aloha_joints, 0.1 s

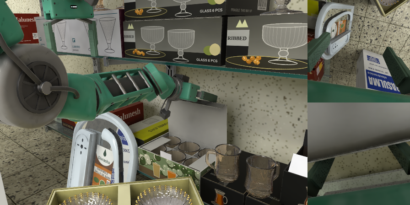R joints -16 -2 20 66 -39 -25 55, 658 -110 244, 93 0 -36, 0 100 0, 104. L joints -29 -48 91 74 114 156 -129, 325 50 404, 1 -2 -100, -100 3 -1, 104. Torso joints 28. Camera -38 -557 473, 70 65 -29, 67 -74 -3
[-0.510, -0.838, 1.582, 1.298, 1.987, 2.725, -2.256, 1.00, -0.284, -0.032, 0.344, 1.157, -0.675, -0.441, 0.963, 1.00, 0.028]

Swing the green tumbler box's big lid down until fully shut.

[-0.510, -0.837, 1.581, 1.298, 1.986, 2.724, -2.256, 1.00, -0.302, -0.192, 0.469, 1.254, -0.404, -0.611, 0.792, 1.00, 0.028]
